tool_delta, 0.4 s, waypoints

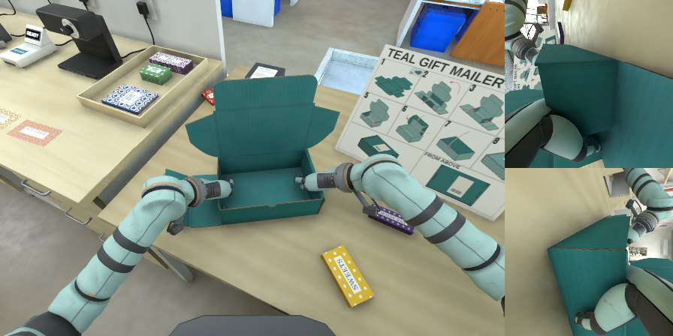R 149 521 353, -5 78 62, -100 1 -10, 8, tips 10 27 104, 17 46 104, 3 51 104. L -84 526 342, -9 74 67, -99 0 -12, 0, tips 11 -32 104, 17 -41 105, 1 -43 105. Base. Head 0 45. Camera 548, 0 79 61, 100 0 0

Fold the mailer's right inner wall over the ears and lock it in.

R507500512498497499492t503507498i500501500m500501501 L504500505500498500500t507470484i498518490m503510495
